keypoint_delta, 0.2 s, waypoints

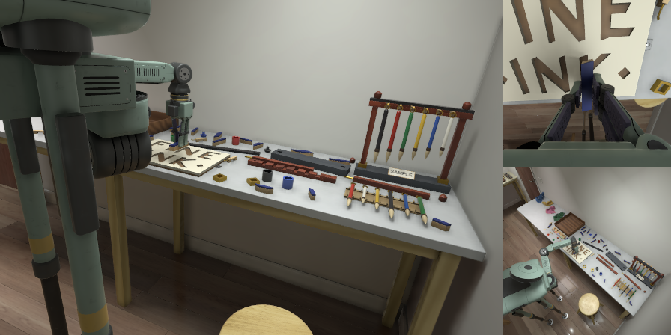R -244 346 1127, 0 100 0, 91 -1 -42, 17. Base. Camera 1243, 3 36 93, 100 -8 0

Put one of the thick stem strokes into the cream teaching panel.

R495527501514499493484500509 B500500500
